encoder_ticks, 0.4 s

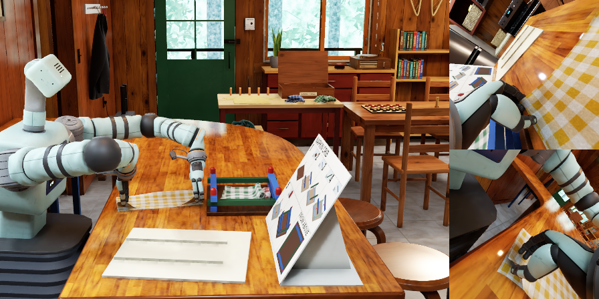R joints 104 53 -87 130 110 -44 8, 326 13 1025, 0 0 -100, -16 99 0, 23, tips 13 22 104, 18 58 105, 4 57 105. L joints 85 52 -67 91 120 -66 -11, 558 60 1023, 9 1 -100, -16 99 0, 20, tips 13 -23 104, 18 -56 105, 2 -56 105. Torso joints 263. Base. Camera 695 -1695 1626, -3 97 -24, 100 3 0
3232,2647,1054,3526,3303,1551,2134,23,13,22,104,18,58,105,4,57,105,3016,2634,1281,3084,3412,1302,1920,20,13,-23,104,18,-56,105,2,-56,105,263,0,0,2048

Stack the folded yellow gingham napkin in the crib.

3227,2658,1055,3531,3305,1549,2126,30,13,18,104,18,62,106,4,60,105,3019,2628,1280,3078,3410,1303,1923,28,13,-19,104,18,-60,105,3,-60,106,263,0,0,2048
